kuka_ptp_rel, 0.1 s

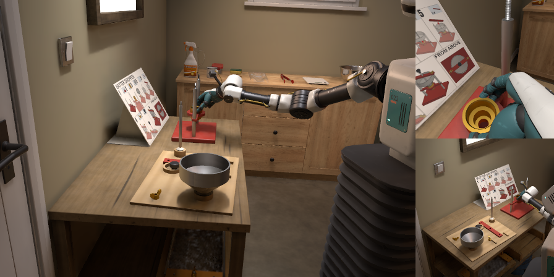R joints 32 55 59 21 -48 89, 524 -763 128, 66 -2 -75, -2 -100 1, 52, tips 15 14 124, 24 81 125, 7 81 124, -10 43 56, -22 41 51. Torso joints 261. Base. Camera 838 821 595, -21 -91 -36, -98 21 5

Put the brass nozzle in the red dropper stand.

PTP_REL {A1 -0.10, A2 0.06, A3 0.12, A4 0.02, A5 -0.03, A6 0.09}
GRIP(36.8)
